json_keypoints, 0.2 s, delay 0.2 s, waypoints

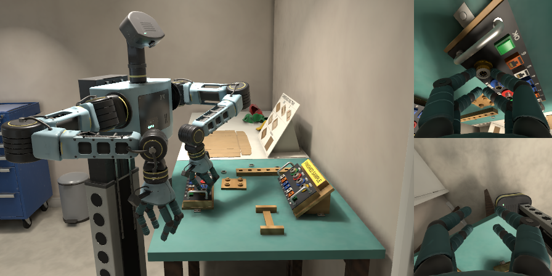R 364 -390 112, 0 0 -100, -99 11 0, 38, tips 18 -27 131, 19 27 131, -19 26 131, -19 -26 131. L 300 25 57, 9 31 -95, -97 25 -1, 20, tips 18 18 131, 19 -18 131, -19 -8 128, -19 7 128. Base. Camera 819 -1060 561, -41 87 -26, 91 42 -3
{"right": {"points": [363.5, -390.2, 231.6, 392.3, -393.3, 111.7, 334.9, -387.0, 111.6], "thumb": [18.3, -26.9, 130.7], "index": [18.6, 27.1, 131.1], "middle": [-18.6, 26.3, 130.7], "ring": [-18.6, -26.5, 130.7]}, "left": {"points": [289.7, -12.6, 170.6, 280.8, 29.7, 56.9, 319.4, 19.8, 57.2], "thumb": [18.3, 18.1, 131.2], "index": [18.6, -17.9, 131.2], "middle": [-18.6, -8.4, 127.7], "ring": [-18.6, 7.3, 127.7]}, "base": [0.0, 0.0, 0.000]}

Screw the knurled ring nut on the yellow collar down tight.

{"right": {"points": [363.6, -391.4, 231.4, 392.7, -393.5, 111.5, 335.2, -387.1, 111.3], "index": [18.6, 27.6, 131.1], "middle": [-18.6, 26.6, 130.8], "ring": [-18.6, -26.3, 130.8]}, "left": {"points": [274.2, 3.2, 170.2, 307.8, 26.3, 56.7, 315.3, 3.0, 56.8], "thumb": [18.3, 12.7, 129.7], "index": [18.6, -10.8, 129.1], "middle": [-18.6, -9.8, 128.7], "ring": [-18.6, 8.8, 128.7]}}
